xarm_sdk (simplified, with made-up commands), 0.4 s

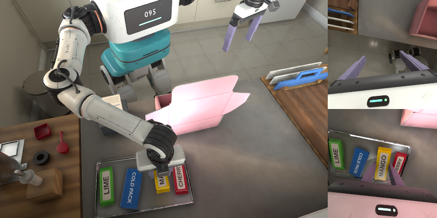R 601 -246 817, 0 0 -100, 38 92 0, 45. L 354 308 966, 0 0 -100, 0 -100 0, 128. Base. Camera 752 -345 1473, -46 32 -83, 55 83 2
right.set_servo_cartesian([600.6, -245.6, 816.7, 179.9, -0.1, 157.4])
right.set_gripper_position(296)
left.set_servo_cartesian([353.8, 308.0, 966.2, -180.0, 0.0, 0.1])
left.set_gripper_position(850)
base.move(0.0, 0.0, 0.0)

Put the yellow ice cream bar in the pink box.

right.set_servo_cartesian([534.2, -264.5, 846.9, 180.1, -0.1, 158.0])
right.set_gripper_position(278)
base.move(-0.2, 0.0, 0.0)
